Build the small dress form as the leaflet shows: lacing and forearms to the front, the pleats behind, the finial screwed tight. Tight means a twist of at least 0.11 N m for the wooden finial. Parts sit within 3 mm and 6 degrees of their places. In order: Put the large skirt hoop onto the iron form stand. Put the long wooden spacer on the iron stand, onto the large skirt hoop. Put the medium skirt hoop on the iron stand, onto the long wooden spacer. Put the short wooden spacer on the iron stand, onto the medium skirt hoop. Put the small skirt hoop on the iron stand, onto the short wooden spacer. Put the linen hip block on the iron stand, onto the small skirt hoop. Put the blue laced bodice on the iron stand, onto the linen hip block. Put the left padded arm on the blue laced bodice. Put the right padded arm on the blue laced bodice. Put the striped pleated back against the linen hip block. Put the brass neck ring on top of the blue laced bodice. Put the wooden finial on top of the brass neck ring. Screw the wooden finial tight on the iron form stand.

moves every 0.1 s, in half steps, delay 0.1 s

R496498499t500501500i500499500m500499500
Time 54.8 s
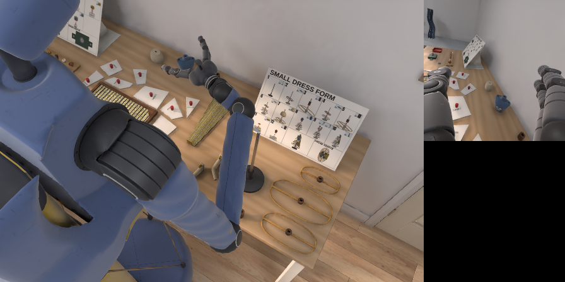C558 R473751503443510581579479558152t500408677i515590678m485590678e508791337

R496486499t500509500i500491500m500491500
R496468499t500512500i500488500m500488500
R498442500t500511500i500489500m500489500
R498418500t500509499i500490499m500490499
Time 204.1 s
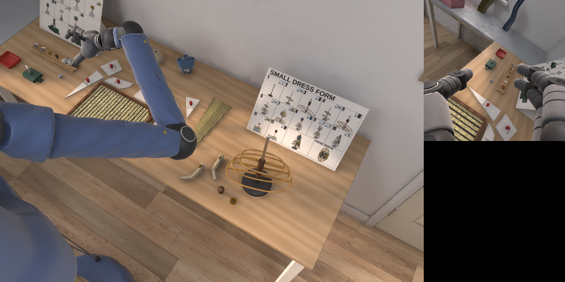C558 R356757519415545528513466593079t500449677i515550678m485550679e471742398

R585548547495522495500
R583550547494522497500
R581548547494522497500
R582548549495522495500
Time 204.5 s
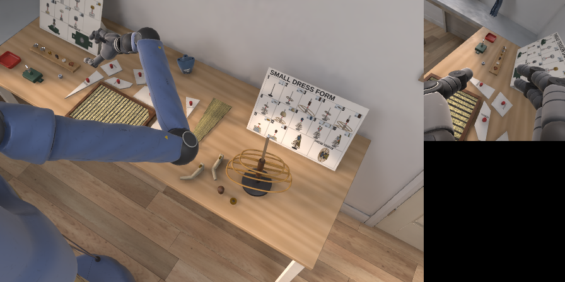C558 R374768529421548538526469592079t500449677i515550678m485550679e473742393

R582548549495524495500
R583548547495524495500
R581550545494524497500
R583550547494524497500
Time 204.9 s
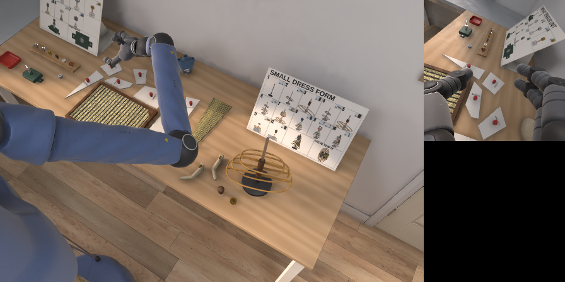C558 R392778540429551548540473588079t500449677i515550678m485550679e472744391

R581552547494524497500
R579550547495526495500e495502509
R579550547494528497500e493504511
R579550547494528497500
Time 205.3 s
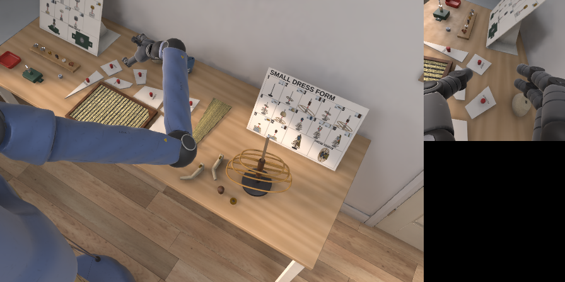C558 R409790550438555557553476581079t500448677i515550678m485550679e471745392

R576554548494528499500
R574556550494530499500
R570556549494530499500
R559552544496530501500
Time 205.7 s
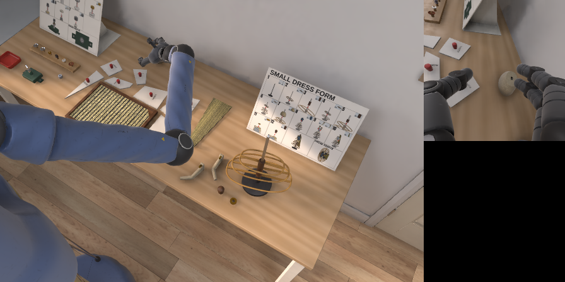C558 R426802561450557565568480570079t500448677i515550678m485550679e468747395

R545546540498528504500
R526538530498524504500
R511524522500518502500
R501510510
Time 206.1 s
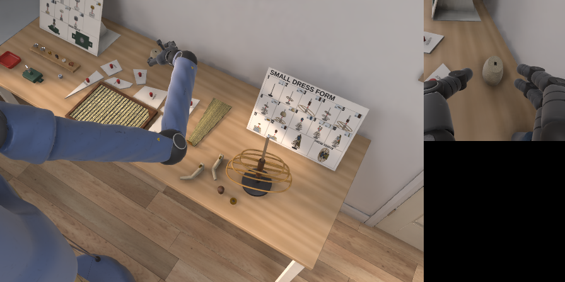C558 R435812569460558571580484558079t500448677i515550678m485550679e463752398

R498500502502504500500
hold
hold
hold
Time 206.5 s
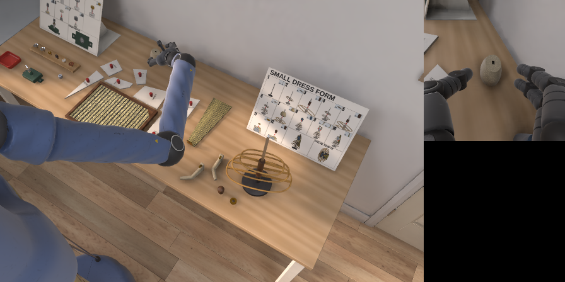C558 R435813570462557573582484556079t500448677i515550678m485550679e460754398

hold
R498496500
R498494500
R498494500
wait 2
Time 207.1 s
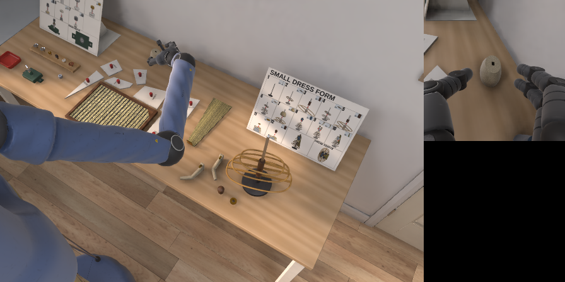C558 R435813570462557573582484555079t500448677i515550678m485550679e460754398

hold
R493504505500498500500
R486512512500496500500
R481518520500494500500
R479524521498494500500
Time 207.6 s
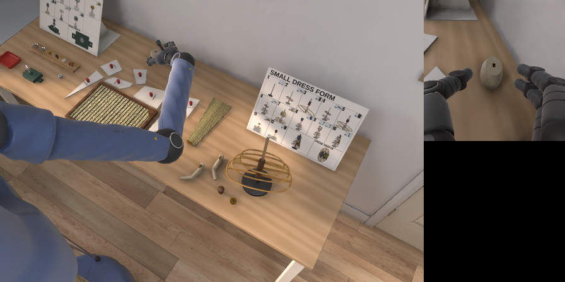C558 R433815572460557572581484557079t500448677i515550678m485550679e459754400

R481524522
R486522518500496500500
R488520513
R490516513
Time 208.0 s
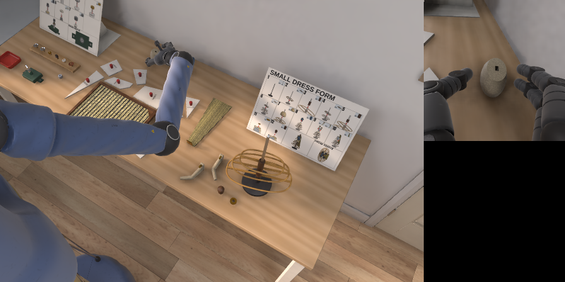C558 R430821577458557570579485560079t500448677i515550678m485550679e456753407

R493514509
R493510507
R495510505
R496506503
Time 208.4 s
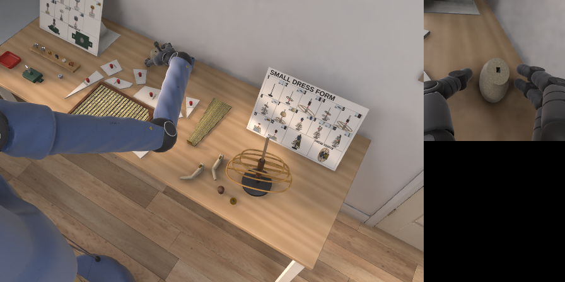C558 R428825580458557570579485560079t500448677i515550678m485550679e453753411

hold
hold
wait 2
Rt500512500m500489500
Rt500516500m500483500
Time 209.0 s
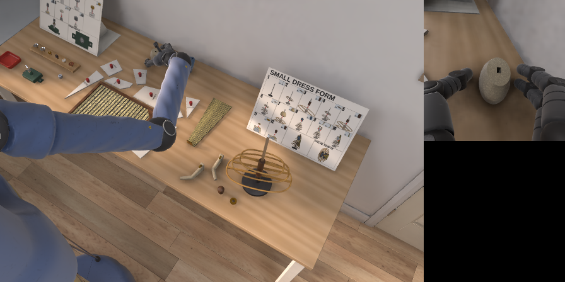C558 R428825580458557570579485560079t500449677i515550678m485550679e453754412

hold
hold
Rm500492499
Rt500504499m500489498
Rt500506498m500486496
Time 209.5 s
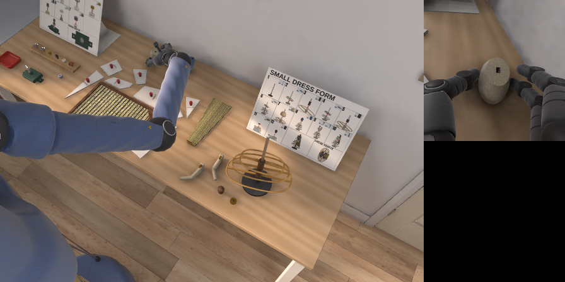C558 R428825580458557570579485560059t500462677i515550678m485536679e453754412

Rt500508497m500483495
Rt500510497m500482495
Rt500513497m500482495
Rt500516497m500482496
hold
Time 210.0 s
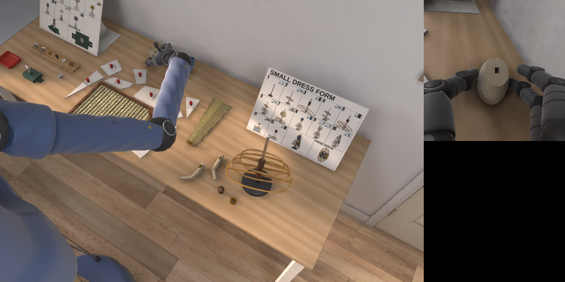C558 R428825580458557570579485560058t500461676i515550678m485534678e453754412

R500492498
R500476498e509488507
R500456498500498498500
R501444494500488498500
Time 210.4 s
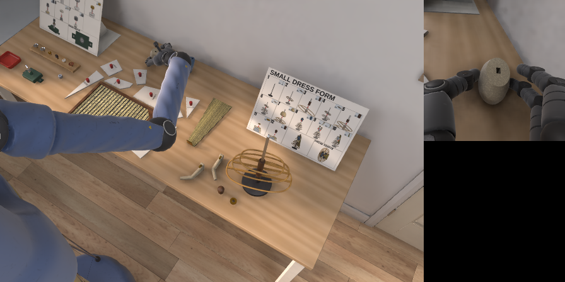C558 R428824580458557570579485560057t500463676i515550678m485535679e454753412

R505446491502476500500
R510456487502466500500
R512466481502462498500
R517468474502460498500
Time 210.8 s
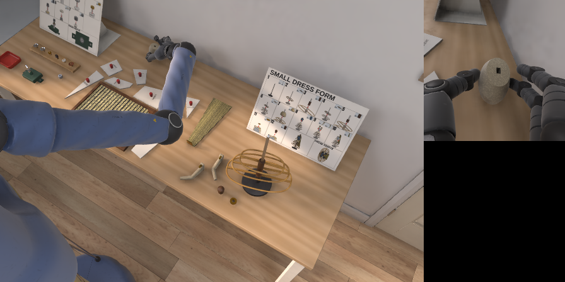C558 R428814579449557564569483570057t500463676i515550678m485535679e460745416

R521466464500458500500
R524462457500458500500
R527460449500458500500
R532460442498460500500
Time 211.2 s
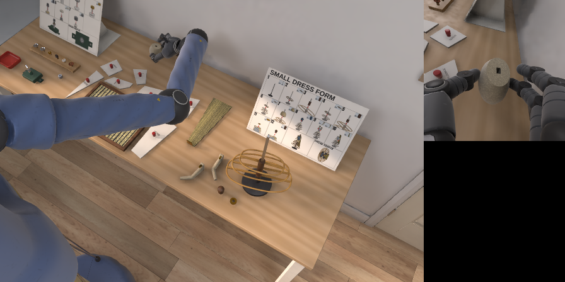C558 R432808572433557548547481586057t500463676i515550678m485535679e466729426

R532458438498460500500
R535456432498458500500e493386586
R538454428498458500500e493374582
R540448423498458500500e490370575
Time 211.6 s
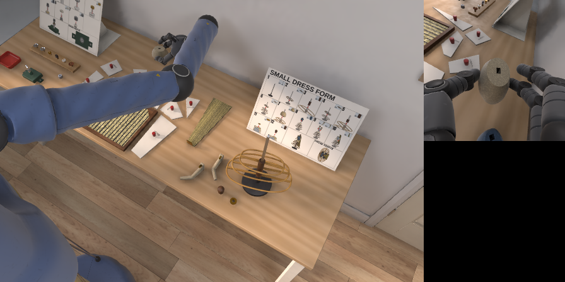C558 R438801560423557528521481596057t500464676i515550678m485535679e469711436

R541448417498458500500
R544446413498460500500
R544444409498460498500
R544442407498458498500
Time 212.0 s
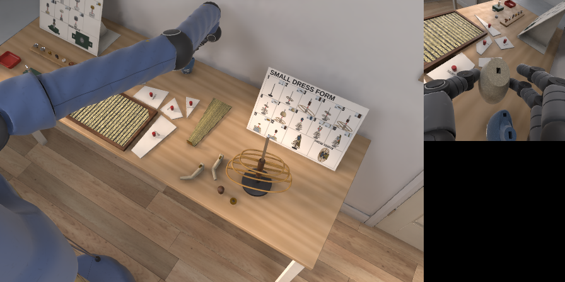C558 R447792545419558505493481598057t500464676i515550678m485535679e469687447

R544442407498458500500
R545442405496458499500
R547442405498458500500
R546440407498458500500
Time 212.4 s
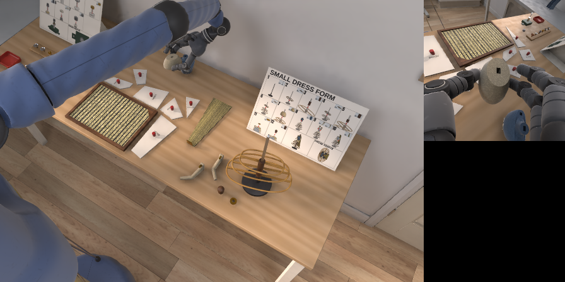C558 R457782528421559482466482592057t500464676i515550678m485535679e465668455

R548440407498458500500
R548440407498458500500
R548440407498458500500
R548442409498458500500
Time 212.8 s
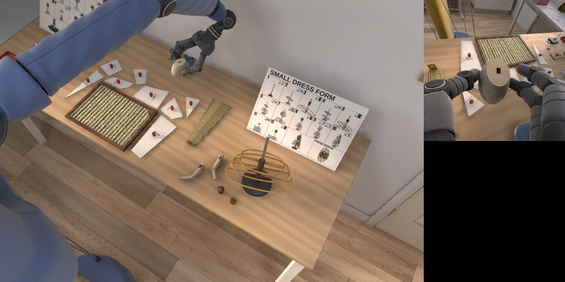C558 R468772510430559461441482579057t500464676i515550678m485535679e458651462

R550442412498456498500
R550442414498456500500
R549442416498458500500
R549446416498458500500
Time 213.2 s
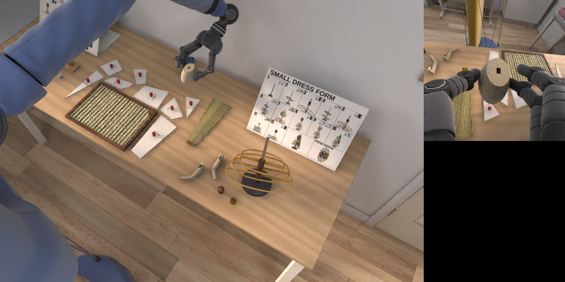C558 R478761493444560442421483559057t500464676i515550678m485535679e449636468

R551446418498458498500
R549448420498458498500
R548448422498458498500
R550448424498458500500
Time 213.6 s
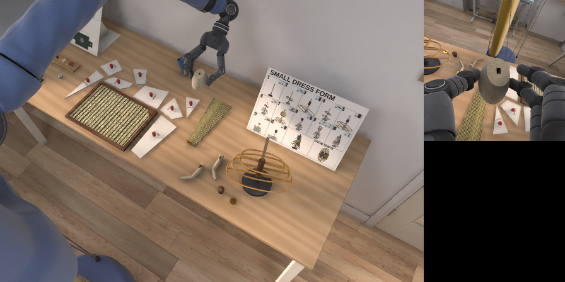C558 R489751476463560429408483534057t500464676i515550678m485535679e439623471

R550450424498458500500
R550452424498458498500
R550454424498458498500
R550454426498458498500
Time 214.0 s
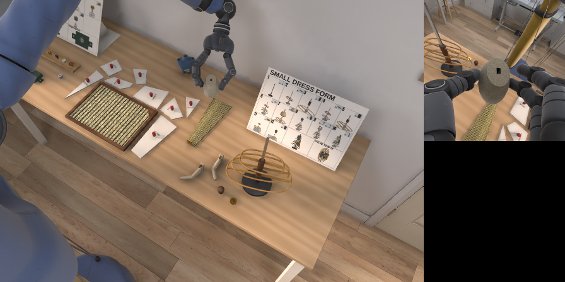C558 R500742460485559421402484507057t500464676i515550678m485535679e430612472

R550458426500458500500
R550460428500458500500
R550462428498458498500
R550464428498458498500
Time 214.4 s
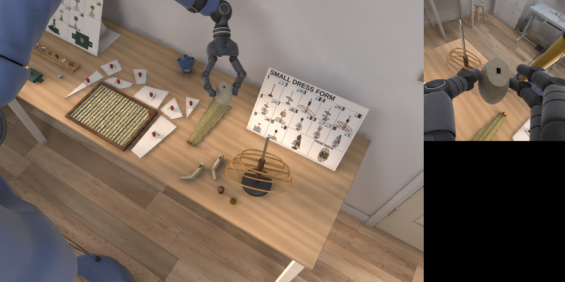C558 R511734445508559420404484479057t500464676i515550678m485535679e421601472

R550466428500458498500
R550468428500458500500e473484503
R550472426500460500500
R552476426498460498500
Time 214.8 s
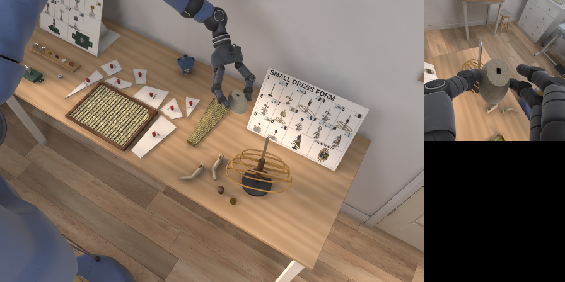C558 R523728429533558426415484449057t500464676i515550678m485535679e413593471

R552480426500458498500
R552484426500458498500
R550488422500458500500
R553496420500460500500e522518501
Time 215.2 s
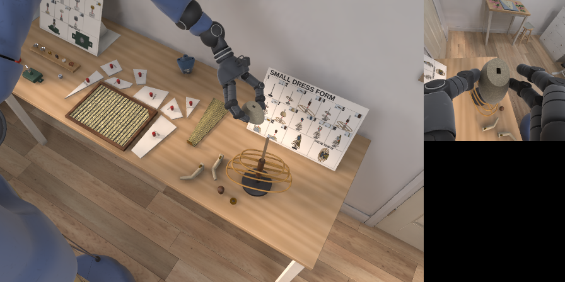C558 R533725417551558436430484430057t500464676i515550678m485535679e412591470

R553502420500460498500
R550506426500464498500
R543508433500468498500
R533508446500474500500
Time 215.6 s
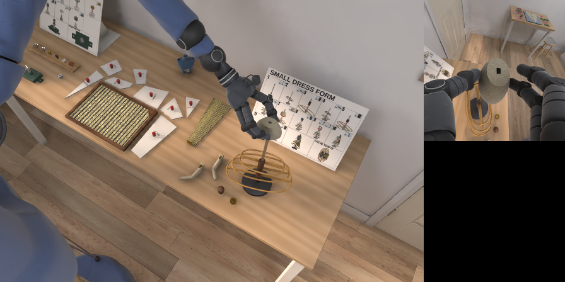C558 R544725401566557452452484414057t500464676i515550678m485535679e417594470

R524506457500482500500
R513502476502490498500
hold
R501498496500498500500
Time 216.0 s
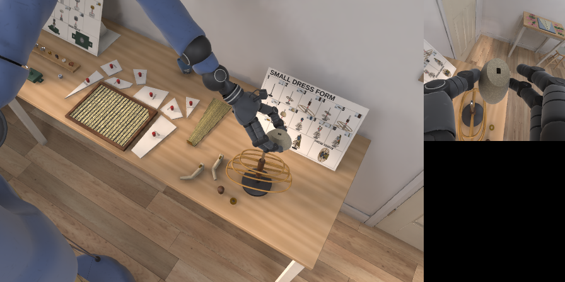C558 R550727394572557462464484408057t500464676i515550678m485535679e423598469

hold
hold
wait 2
R499498496
R499500494
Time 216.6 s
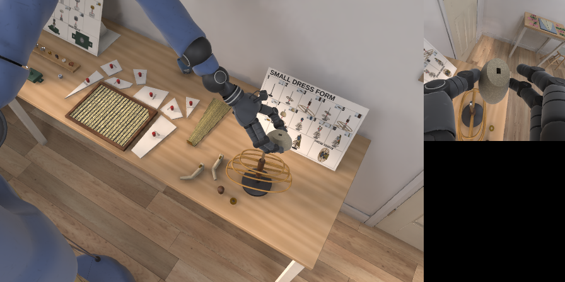C558 R550727393573557462465484408057t500464676i515550678m485535679e424598469

hold
R501498496
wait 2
R495500509
R489502523
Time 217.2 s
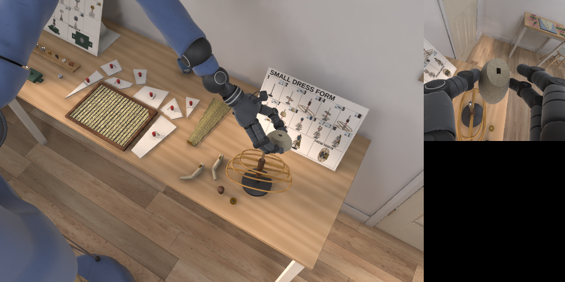C558 R550728393573557462465484408057t500464676i515550678m485535679e424598469

R486504532498500500500
R483506534
R484506532498498500500
R486506530
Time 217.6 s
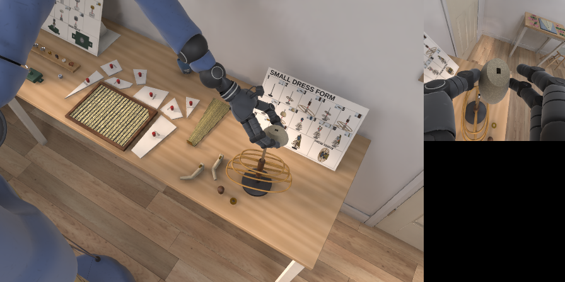C558 R547729399573557462465483408057t500464676i515550678m485535679e421597470

R489506523
R492506517
R495508507
R500508502
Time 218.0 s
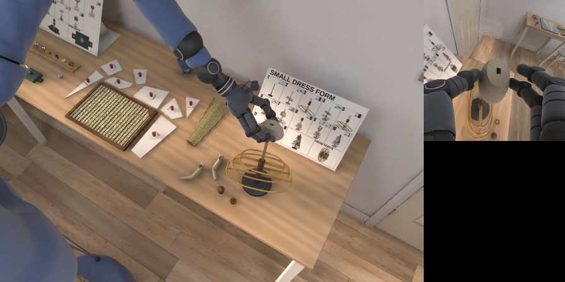C558 R545731405573557462465483408057t500464676i515550678m485535679e419596470

R500506498
hold
R499498496
hold
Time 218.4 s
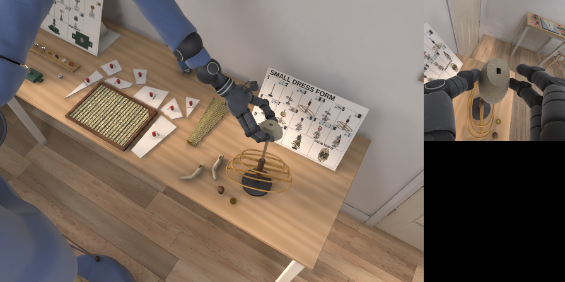C558 R545732406573557462465483408057t500464676i515550678m485535679e420597470

hold
R501500496
R501504496
R501508496
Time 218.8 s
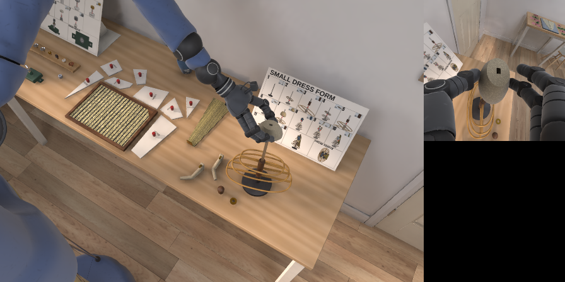C558 R545733406573557462465483408057t500464676i515550678m485535679e420597470

R500508498
R498508498
R499508496
R501496496t500500501m500496499
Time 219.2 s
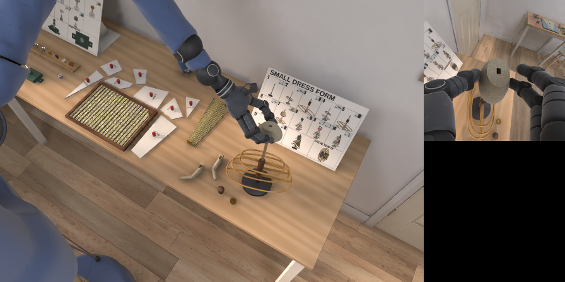C558 R545735406573557462465483408056t500464676i515550678m485535679e421599471

Rm500494498
Rm500491497
Rt500503499m500488497
Rt500506498m500486497
